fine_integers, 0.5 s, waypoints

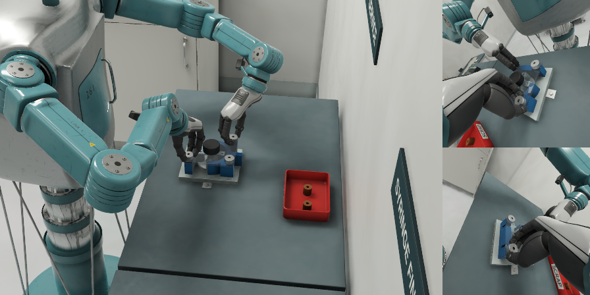R 367 -43 72, 0 -1 -100, 50 87 -1, 17, tips 15 31 124, 24 62 125, 7 63 125. L 472 46 71, 0 0 -100, 57 82 0, 17, tips 16 -30 124, 24 -62 126, 6 -62 125. Base. Camera 600 -1296 1062, -9 79 -61, 99 12 0
36679,-4287,7224,8073,30323,-105,1674,1480,3082,12383,2376,6241,12537,675,6270,12531,47214,4577,7121,-9290,-29970,-19,1659,1605,-3045,12429,2434,-6210,12572,627,-6199,12550,0,0,0

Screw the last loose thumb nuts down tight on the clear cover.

36795,-4235,7319,19929,24261,32,216,1685,4615,11901,2238,5543,12329,633,5467,12220,47282,4471,7201,-20842,-23428,42,155,1507,-4649,11928,2268,-5363,12316,592,-5389,12230,1,-6,-1
